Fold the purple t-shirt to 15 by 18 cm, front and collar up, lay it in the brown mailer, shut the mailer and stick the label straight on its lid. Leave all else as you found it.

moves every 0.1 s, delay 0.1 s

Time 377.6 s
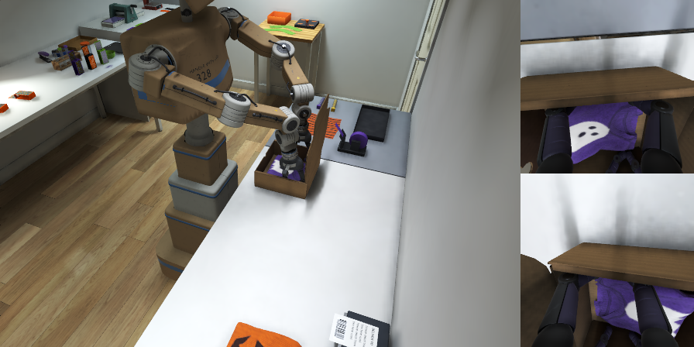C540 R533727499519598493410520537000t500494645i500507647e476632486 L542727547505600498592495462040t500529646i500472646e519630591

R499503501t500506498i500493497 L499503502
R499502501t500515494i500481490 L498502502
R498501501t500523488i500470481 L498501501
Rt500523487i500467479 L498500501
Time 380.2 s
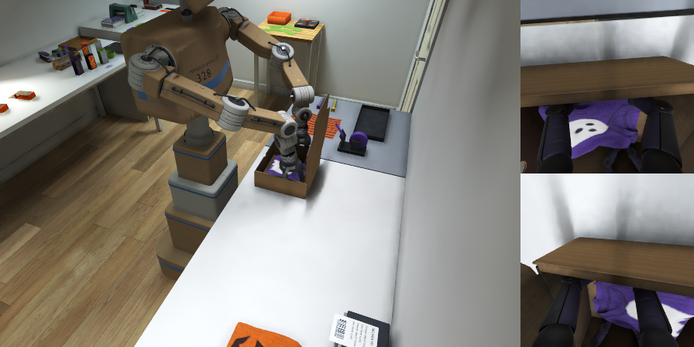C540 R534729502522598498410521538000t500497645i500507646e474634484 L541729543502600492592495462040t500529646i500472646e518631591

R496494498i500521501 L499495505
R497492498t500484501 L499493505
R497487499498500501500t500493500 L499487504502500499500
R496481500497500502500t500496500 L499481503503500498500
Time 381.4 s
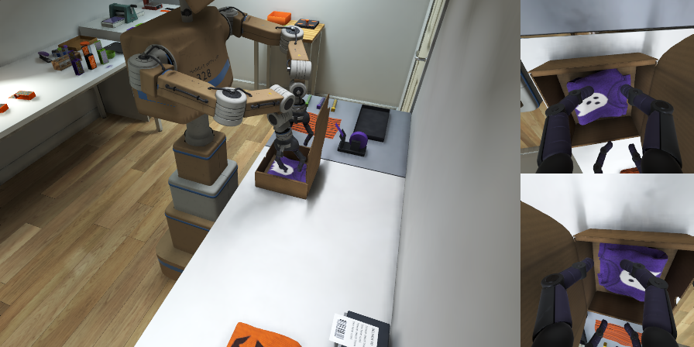C540 R528703503525597497410524537039t500471646i500527647e474621470 L539703547510599488592487463040t500529646i500472646e529617605

R483470509506499497500e493476482 L489470504492501498500
R483471508506499497500e491480482 L490472504492501498500
R484475507505500497500e491486484 L491475504493500498500
R484478507505500498500e492489487 L491477503494500498500e503488515
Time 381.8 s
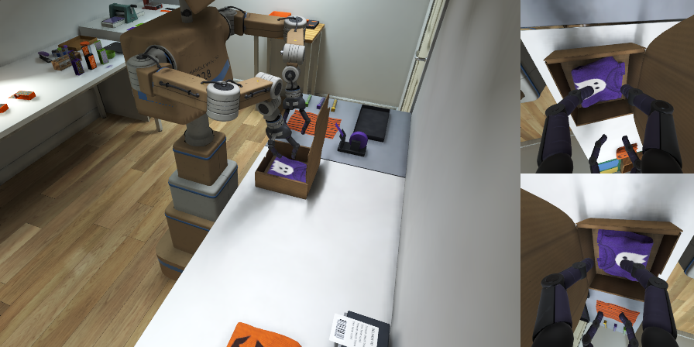C540 R522691507531595505411527538039t500471646i500527647e470611462 L535691548514596476591478465040t500529646i500472646e532610615

R485480506504499498500e493487489 L492480503494500498500e502485512
R487483505504499498500e493485491 L492483503495500499500e501487512
R492490503 L495490502497500500500e501495506
Le500498501
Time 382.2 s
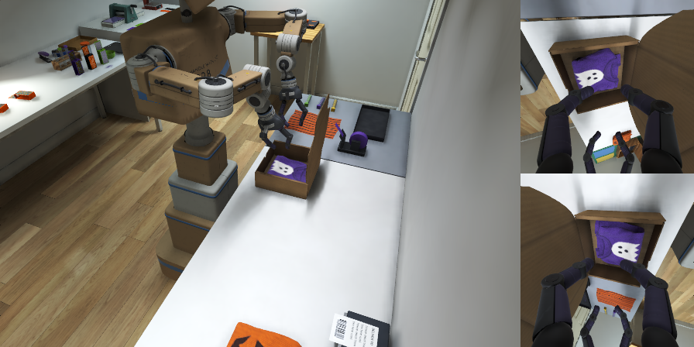C540 R516683509535593511412528539039t500471646i500527647e467605457 L532683549516593468590473467040t500529646i500472646e533605621

R499498501
L498501501
Rt500505500i500495500 Lt500495500i500504500
R500501501 L498499500499497500500
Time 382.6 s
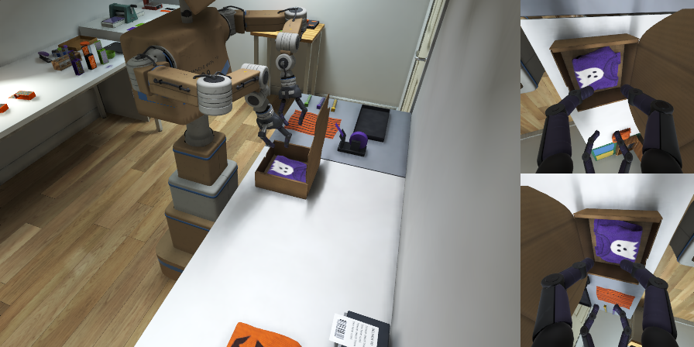C540 R516682509534593512412527540039t500471646i500527647e467604456 L532682549516593467590473467040t500529646i500472646e533604621

R503504501t500505500i500495500 L498499499499494501500t500495500i500504500
R504505501499500501500t500505500i500495500 L498499499498492502500t500495500i500504500
R504506501t500505500i500495500 L498500498498491503500t500495500i500504500
R505507501500500501500t500505500i500495500 L498500498498490503500t500495500i500504500
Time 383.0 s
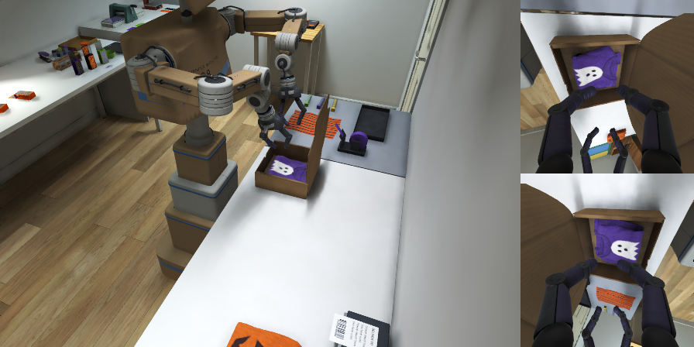C540 R517684510534593511412527539028t500478646i500522647e467605458 L532682548517593467593474474030t500522646i500476646e533605621

R505507501500500501500t500505500i500495500 L499501497498489503500t500495500i500504500
R505507501t500505500i500495500 L499501496497488503500t500496500i500504500
R505508501499500501500t500505500i500495500 L499502496497488503500t500496500i500504500
R506509501t500505500i500495500 L500503496497488503500t500496500i500504500
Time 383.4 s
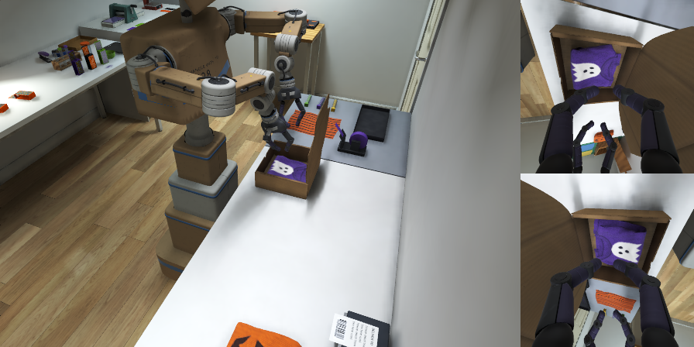C540 R519687510532594511412526539015t500484646i500516647e469607460 L532683547518593467597478490019t500516646i500481646e533606620

R506510501499500501500t500505500i500495500 L501504495497487503500t500496500i500504500
R505510501t500505500i500495500 L501505494497486504500t500496500i500504500
R505510501500500501500t500505500i500495500 L501506494496485504500t500496500i500504500
R505511502500500502500t500505500i500495500 L502507494496485503500t500496500i500504500
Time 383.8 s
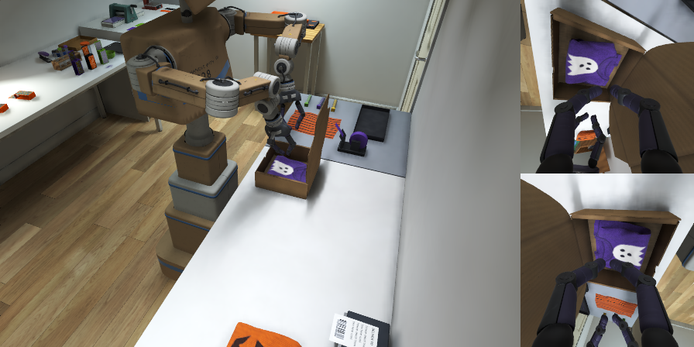C540 R522692510530595510411524539004t500490646i500511647e471610462 L532685545520592466598483510010t500511646i500485646e533609617

R505511502t500501500i500499500 L503507493497485504500t500496500i500504500
R505511501499500501500t500506497i500490495 L504508493497485504500t500496500i500504500
R505512501499501501500t500514492i500478488 L504509492496484504500i500504500
R505512501499501501500t500522487i500468480 L504511492496484504500t500498500i500504500
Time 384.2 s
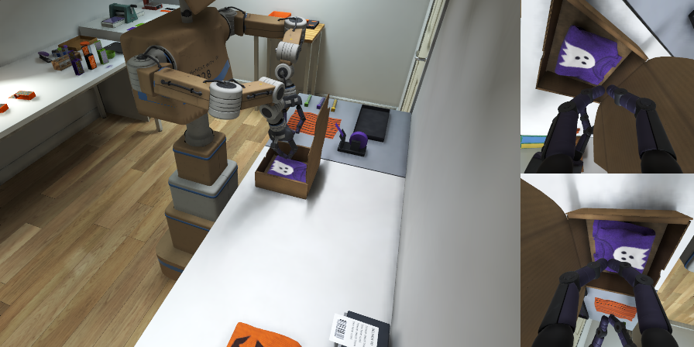C540 R525697511528595510411522539000t500494646i500507647e472613465 L534689542522592466594489532000t500506646i500490646e532612615

R504512502499500501500t500516492i500476487 L505511492496484504500i500505500
R503512501t500509496i500486493 L505511492496484504500i500505500
R503512502500500501500t500501499i500496498 L506511492496484504500t500493497i500509496
R503512501t500500499i500498499 L506512492496485503500t500495498i500506497
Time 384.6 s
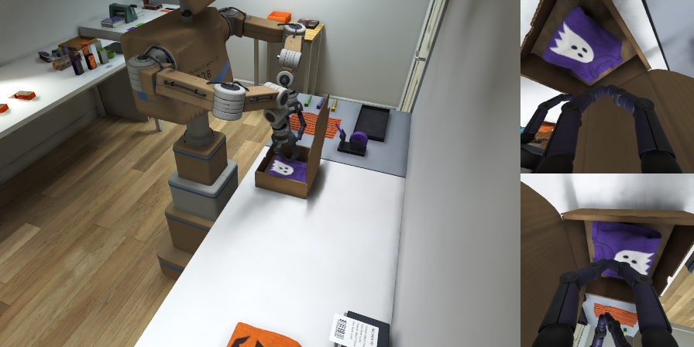C540 R527703511526596509410521539000t500495645i500506646e474616469 L537694538524591467584497553000t500506646i500492647e531618612

R502512502 L506513492497485503500
R502512501 L506513492497485504500
R502512501 L506513492496486504500
R501512501 L506513493496487503500
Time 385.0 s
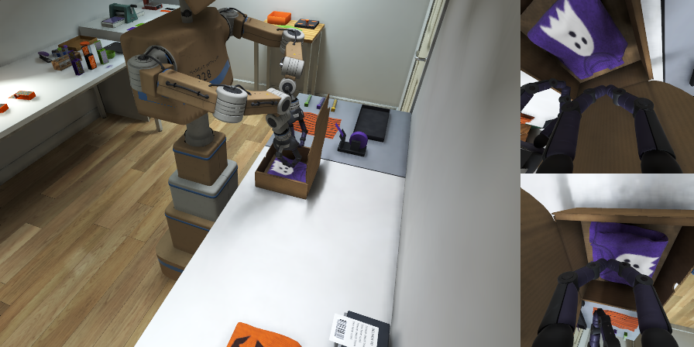C540 R529709512525596509410520539000t500493645i500507646e475619472 L540700534526591468571505571000t500505646i500492647e529623608

R501511501 L506513493497489502500t500497498i500505498
R501510501 L506515493499493501500
R501510501 L508517492
R500510501 L508520492
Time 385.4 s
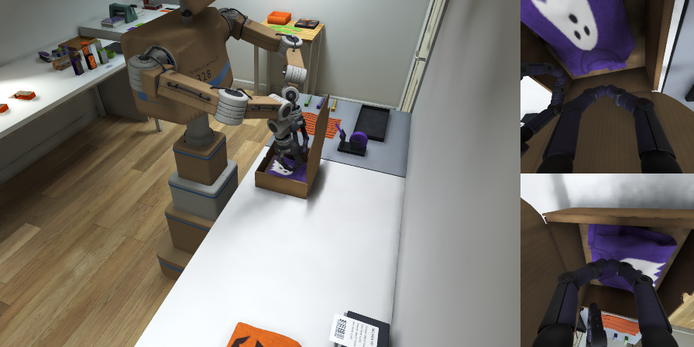C540 R530714512525596509410520539000t500493645i500507646e475623474 L543706531527591469558510581000t500505646i500492647e527627605

R500508501 L508521492
R500508501 L508520492i500504498
R499508501 L508519493
R499507501 L507519494
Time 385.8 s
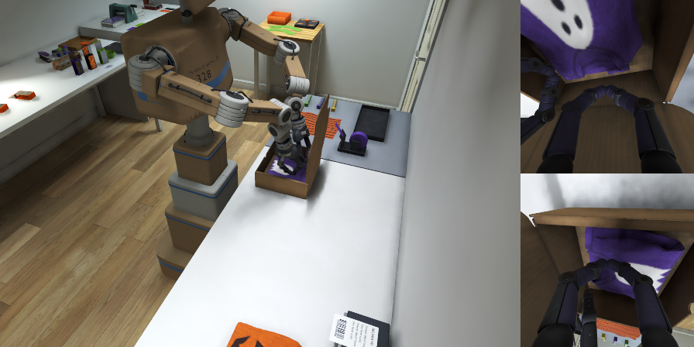C540 R531718512525596509410520539000t500493645i500507646e475626476 L547716527527591469558510581000t500505646i500492647e524632600

R499505501 L505517494t500497499
R499503501 L503508497
hold
hold
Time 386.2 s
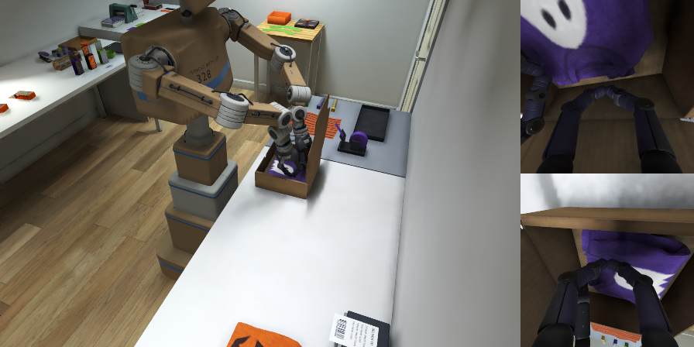C540 R531721512526596509410520539000t500493645i500507646e475628477 L550723525527591469558510581000t500505646i500492647e520635596

L499498501t500498498
Li500504498
hold
R499499500 L499500501
R499500500 L498501501t500497499
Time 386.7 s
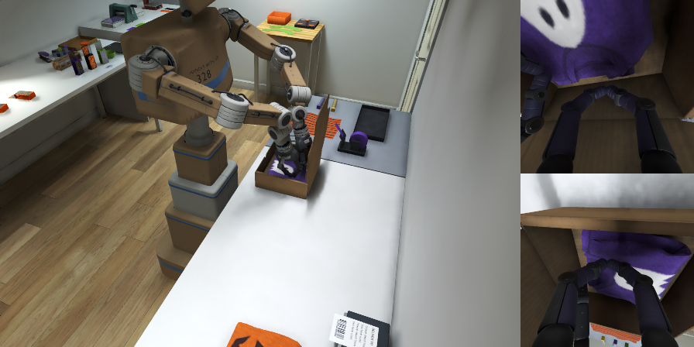C540 R531722513526596509410520539000t500493645i500507646e475628477 L550723525528591469558510581000t500506645i500493646e520635596

R498501500 L498502500
R498502500 L499502500
R499502500 L499503501
R499502501499500500500 L499503501
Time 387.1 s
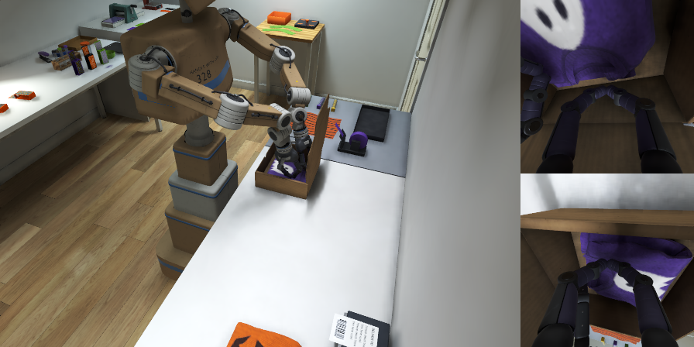C540 R531723512526596509410520539000t500493645i500507646e475628477 L550724525528591469558510581000t500506645i500493646e519636595

R499502501 L499503501499500500500i500503499
R499502500 L499503501t500498499
R499503500 L499504501
R498503500 L499504500
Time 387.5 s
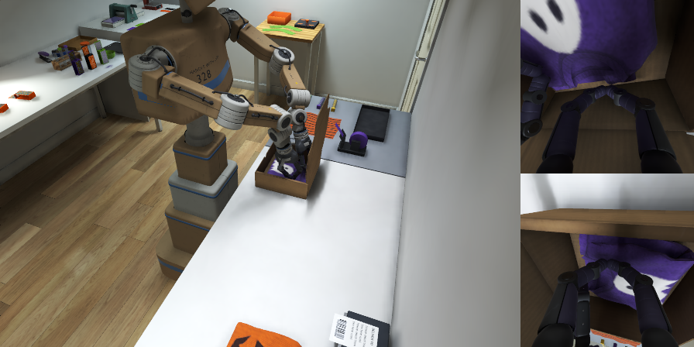C540 R531724512525596508410521539000t500493645i500507646e475629479 L550726525527591468558511581000t500506645i500492646e519637595

R498503500t500503499i500496498 L499504501
R499502500t500511495i500485492 L499503501
R499502500t500519490i500473484 L499503501t500489495i500515493
R499502500t500522488i500469480 L498503501t500480490i500527484
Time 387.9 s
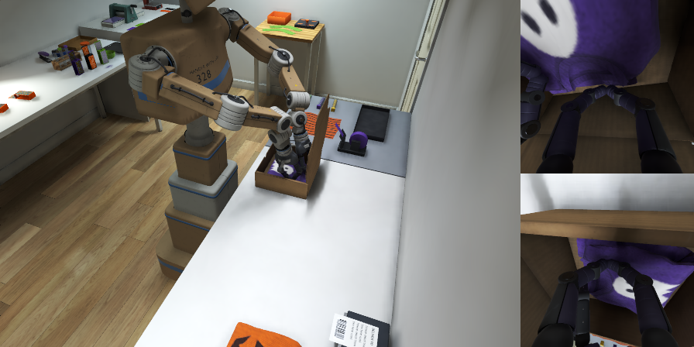C540 R531726512525596508410521539000t500494645i500506645e475630479 L551728525528591468558510581000t500506645i500492646e517639594

R498502500t500521488 L498503501t500477486i500531479
R499502500t500521488i500469480 L499502501t500478487
R499501500 L499502501i500532479
R498498501 L498498501i500532480
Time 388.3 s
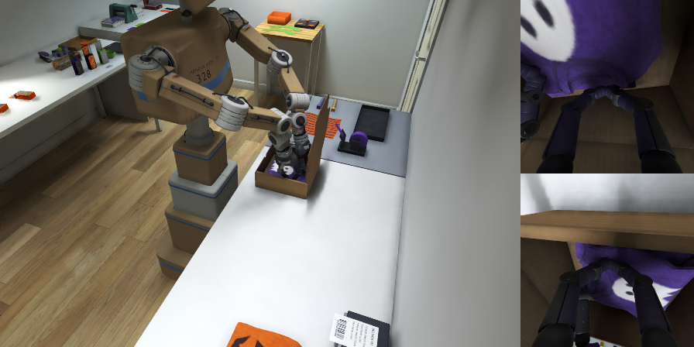C540 R531727512525596508410521539000t500495645i500505645e474631480 L551730524528591468558511581000t500503644i500493646e517640594

R498497501
Lt500478488
R499498500
hold
Li500533479
